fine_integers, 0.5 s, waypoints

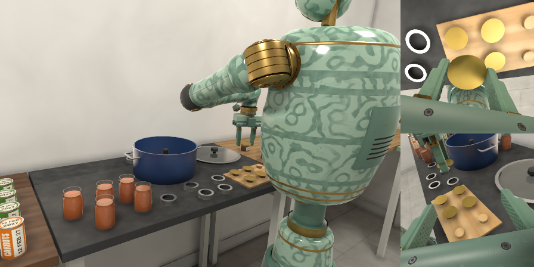R 325 -265 190, 34 89 -29, 93 -36 0, 90. L 349 -35 157, 1 0 -100, -35 -94 0, 50. Base. Camera -463 811 479, 78 -58 -25, -59 -81 6
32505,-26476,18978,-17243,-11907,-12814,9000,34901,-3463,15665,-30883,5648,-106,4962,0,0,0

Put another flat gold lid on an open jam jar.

32516,-26403,18994,-17252,-11917,-12810,9000,36087,14087,16935,-30872,5638,-58,3971,-4,-2,2
